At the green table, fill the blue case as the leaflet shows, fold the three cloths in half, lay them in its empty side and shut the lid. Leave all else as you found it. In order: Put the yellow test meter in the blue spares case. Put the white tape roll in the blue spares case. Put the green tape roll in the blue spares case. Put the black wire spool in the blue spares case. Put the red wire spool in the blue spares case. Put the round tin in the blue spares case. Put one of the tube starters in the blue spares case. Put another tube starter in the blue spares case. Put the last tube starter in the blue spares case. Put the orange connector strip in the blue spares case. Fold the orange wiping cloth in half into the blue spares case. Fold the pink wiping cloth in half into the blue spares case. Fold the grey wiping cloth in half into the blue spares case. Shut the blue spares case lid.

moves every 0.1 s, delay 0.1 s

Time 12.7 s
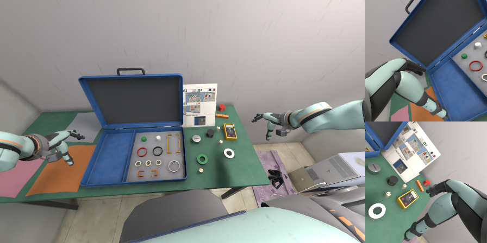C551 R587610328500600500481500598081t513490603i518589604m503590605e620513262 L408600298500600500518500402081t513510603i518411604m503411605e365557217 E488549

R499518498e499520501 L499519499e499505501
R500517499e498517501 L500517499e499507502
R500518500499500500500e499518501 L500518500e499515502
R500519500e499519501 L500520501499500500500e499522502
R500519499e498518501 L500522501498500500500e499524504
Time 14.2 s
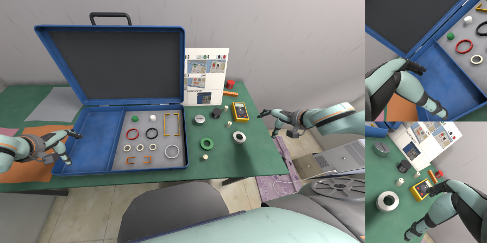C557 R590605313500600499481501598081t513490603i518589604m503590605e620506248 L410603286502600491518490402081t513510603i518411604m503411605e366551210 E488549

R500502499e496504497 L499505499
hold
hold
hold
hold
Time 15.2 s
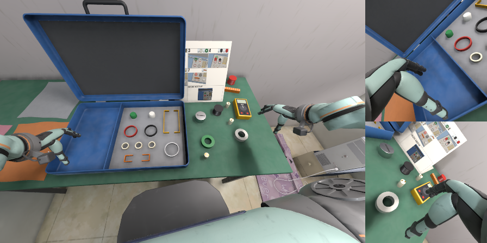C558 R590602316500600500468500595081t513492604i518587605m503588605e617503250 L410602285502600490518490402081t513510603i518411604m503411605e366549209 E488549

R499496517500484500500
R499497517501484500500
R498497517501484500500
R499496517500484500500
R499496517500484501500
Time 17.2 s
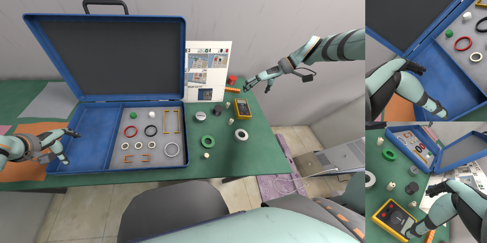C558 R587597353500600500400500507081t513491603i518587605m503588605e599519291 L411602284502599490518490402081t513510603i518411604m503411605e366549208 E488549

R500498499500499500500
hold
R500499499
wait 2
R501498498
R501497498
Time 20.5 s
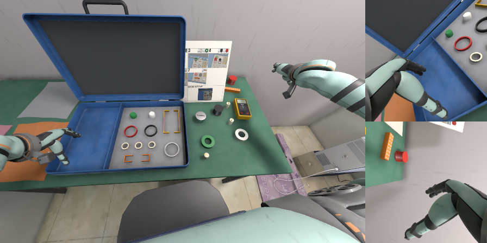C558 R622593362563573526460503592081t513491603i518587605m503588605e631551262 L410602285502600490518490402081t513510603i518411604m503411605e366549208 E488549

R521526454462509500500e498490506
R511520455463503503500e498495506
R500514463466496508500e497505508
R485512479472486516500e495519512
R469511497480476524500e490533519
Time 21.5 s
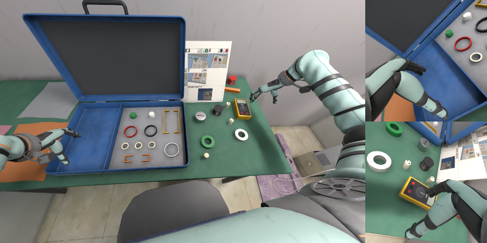C558 R597610349516598492404518524081t513491603i518587605m503588605e620571278 L410602285502599490518490402081t513510603i518411604m503411605e366549208 E488549

R472495507505484515500
R481496505504489511500
R489497502502494506500
hold
R500499499
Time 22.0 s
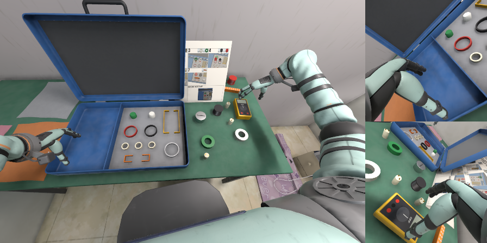C558 R587609353500600500400500506081t513491603i518587605m503588605e615575283 L411602284502600490518490402081t513510603i518411604m503411605e366549208 E488549

hold
hold
R500502499
R500506499
R500513499
R500520499501500500500
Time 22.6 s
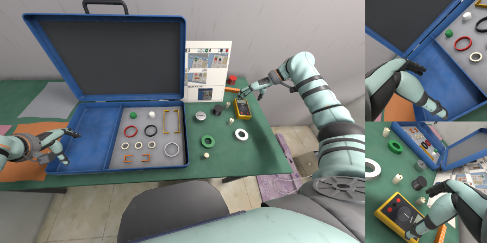C558 R587612353500600499400500506081t513491603i518587605m503588605e614577283 L411602285502599490518490402081t513510603i518411604m503411605e366549208 E488549

R500524499
R500526500
R500525500
R500522499
R500515499
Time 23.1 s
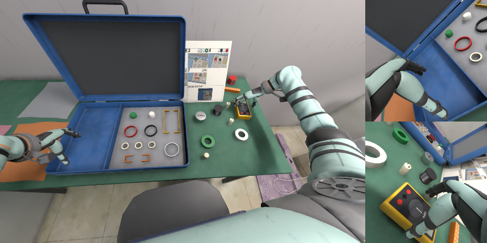C558 R587627353500600500400500506081t513491603i518587605m503588605e611584282 L411602284502599490518490402081t513510603i518411604m503411605e366549208 E488549

R500508499
R500503499
hold
hold
Rt500507501i500497500m500497500
Rt500509501i500495500m500495500
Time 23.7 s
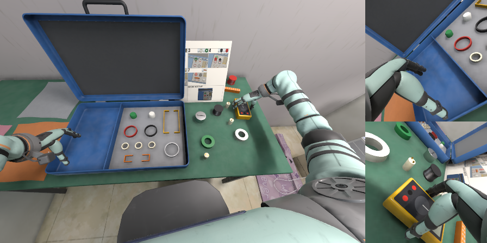C558 R587630353500600500400500506081t513492604i518586605m503587605e610585282 L411602284502599490518490402081t513510603i518411604m503411605e366549208 E488549

Ri500495500m500495500
Rt500506500i500495500m500495500
Rt500501500i500495500m500495500
Rt500499500i500495500m500495500
Ri500499500m500495500
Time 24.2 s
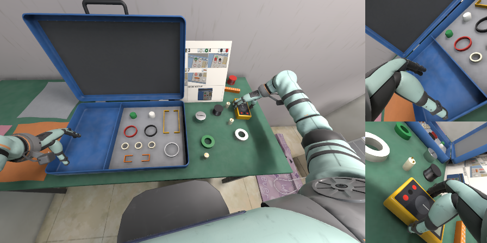C558 R587630353500600500400500506068t513498604i518579605m504580605e610585282 L411602284502599490518490402081t513510603i518411604m503411605e366549208 E488549

Ri500501500m500495500
Rt500503500i500498500m500501500
Rt500515501i500491501m500498500
Rt501525500i500484500m500494500
Rt501531498i499480499m500490499
Rm500490499
Rt501530498i499480499m500489499
hold
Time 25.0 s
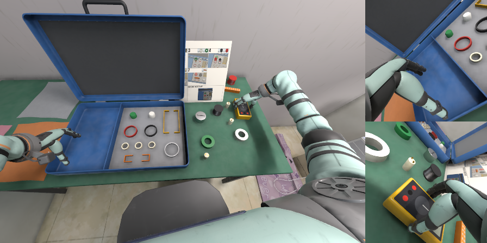C558 R587630353500600500400500506064t513500605i517577605m503577605e610585282 L411602284502599490518490402081t513510603i518411604m503411605e366549208 E488549

hold
R500493498
R500487498
R500477498
R498468497
R491468494
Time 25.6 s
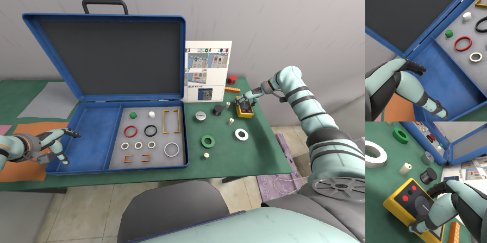C558 R586621352500600500400500506064t512500605i517577605m503577605e613581281 L411602284502599490518490402081t513510603i518411604m503411605e366548208 E488549

R483474492
R472482490500499501500
R463489487500497501500
R457494485500497500500
R455497484500497500500e491511503
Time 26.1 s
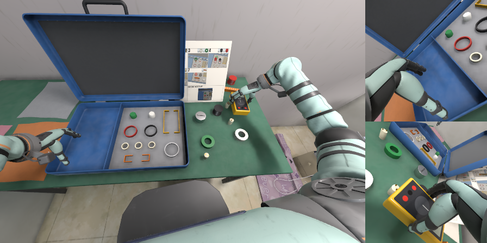C558 R570613347501600501400501503064t512500605i517577605m503577605e614580280 L410602284502599490518490402081t513510603i518411604m503411605e366549208 E488549

R454497484500497501500
R453497484500497501500
R453497484500497501500
R453497485499497501500
R454498486
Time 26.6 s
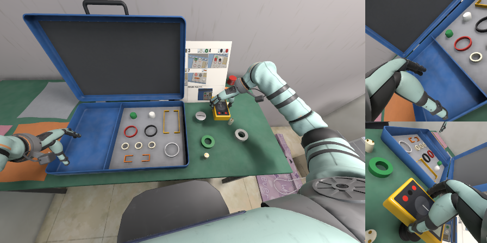C558 R544612339500600500400500497064t512500605i517577605m503577605e608585285 L411602285502599490518490402081t513510603i518411604m503411605e366549208 E488549

R453498487500498501500e477512513
R453498489e473512515
R453498491500499500500e472509516
R452498493
R452498494
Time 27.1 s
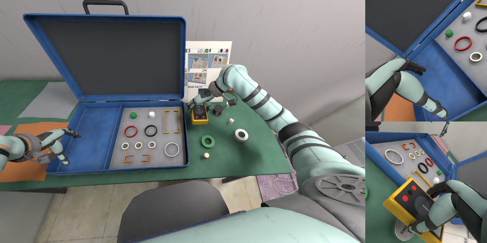C558 R517613334501600500400501495064t512500605i517577605m503577605e593590293 L411602285502599490518490402081t513510603i518411604m503411605e366549208 E488549

R453499495
R454500495
R460503495e466508508
R468507496501500501500
R479512497
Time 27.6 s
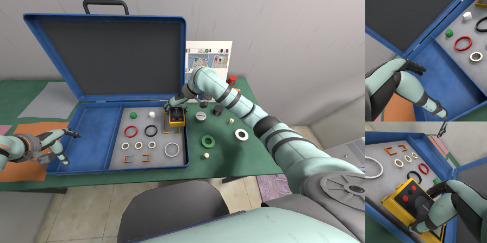C558 R494615331500600500400500495064t512500605i517577605m503577605e576593299 L411602284502599490518490402081t513510603i518411604m503411605e367549208 E488549

R490516498
R497513499
R500508500
R501503500
hold
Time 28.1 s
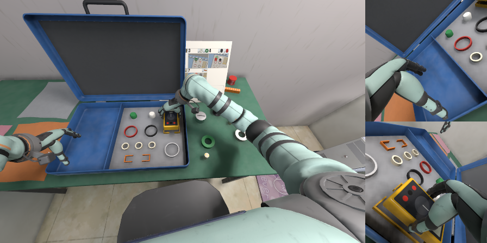C558 R490622331500600500400500495064t512500605i517577605m503577605e573596297 L411602284502599490518490402081t513510603i518411604m503411605e366549208 E488549

hold
hold
hold
R502498499
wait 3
R501499499
R501501500
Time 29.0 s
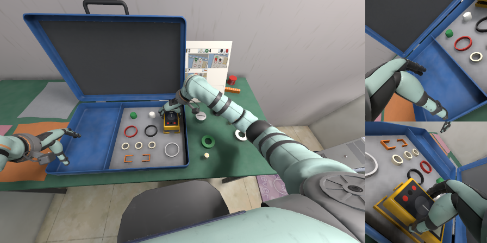C558 R491622331500600500400500495064t512500605i517577605m503577605e573596297 L411602284502599490518490402081t513510603i518411604m503411605e366549208 E488549

R501503500
R501504499
R501504499
R501503499
R501503499500499500500
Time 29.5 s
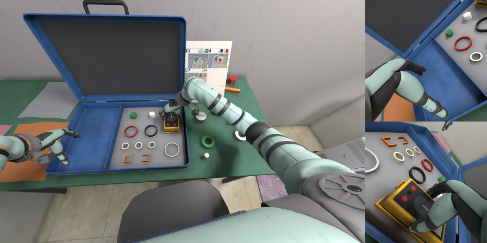C558 R491625332500600500400500495064t512500605i517577605m503577605e573598296 L411602284502599490518490402081t513510603i518411604m503411605e366549208 E488549

R501503499
R501504499
R501498500
hold
hold
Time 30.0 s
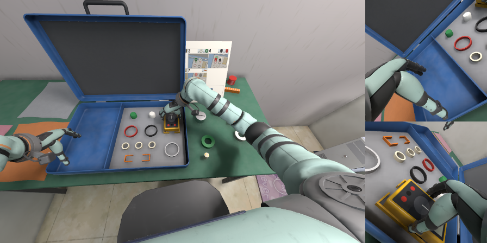C558 R491625332500600500400500494064t512500605i517577605m503577605e573598296 L411602285502599490518490402081t513510603i518411604m503411605e366549208 E488549

hold
hold
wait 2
R501498498
R501498497
R501498497
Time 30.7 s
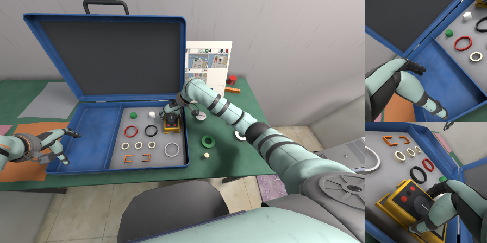C558 R491625331500600500400500494064t512500605i517577605m503577605e573598296 L411602285502599490518490402081t513510603i518411604m503411605e366549208 E488549

R501499497
R501500498
R501501499
R501502499
R501501500
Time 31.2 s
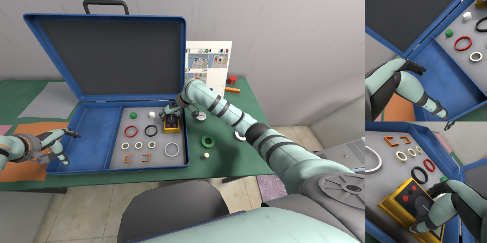C558 R491626331500600500400500494064t512500605i517577605m503577605e573598296 L411602285502599490518490402081t513510603i518411604m503411605e366549208 E488549

R501501500
R501500499
hold
Rt503530497
hold
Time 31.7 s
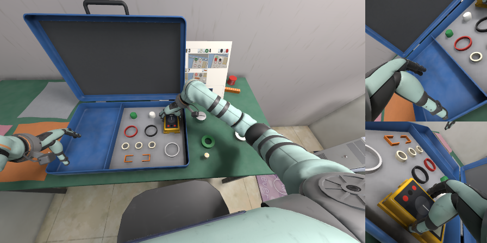C558 R491627331500600500400500494064t512500605i517577605m503577605e573598296 L411602285502600490518490402081t513510603i518411604m503411605e366549208 E488549

hold
R501498499
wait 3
R501499499t500518500i500488500m500494500
Rt500503500i500498500m500499500
Rt500499500i500501500m500501500
Rt500499500i500501500m500501500
Rt500499500i500502500m500502500
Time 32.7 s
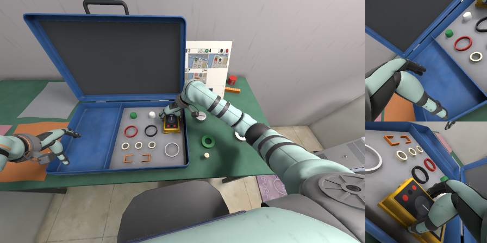C558 R491627331500600500400500494068t513498604i517579605m503579605e573598295 L411602285502599490518490402081t513510603i518411604m503411605e366549208 E488549

Rt500498500i500502500m500503500
Rt500495500i500506500m500507500
Ri500506500
hold
hold
R501497500
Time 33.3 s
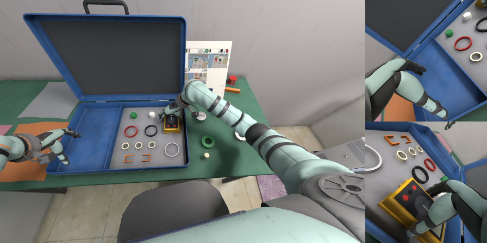C558 R491627331500600500400500494081t513492604i518586605m503586605e573598295 L411602285502599490518490402081t513510603i518411604m503411605e366549208 E488549

R501493500
R501486499
R501476499t499501500
R502473500
R501478499
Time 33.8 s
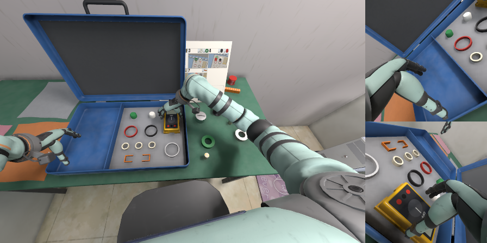C558 R491618331500600500400500494080t513493604i518586605m503586605e574594299 L411602285502599490518490402081t513510603i518411604m503411605e366549208 E488549

R501486499
hold
hold
R501498499
hold
R503498499500501500500t500498500i500502500m500502500
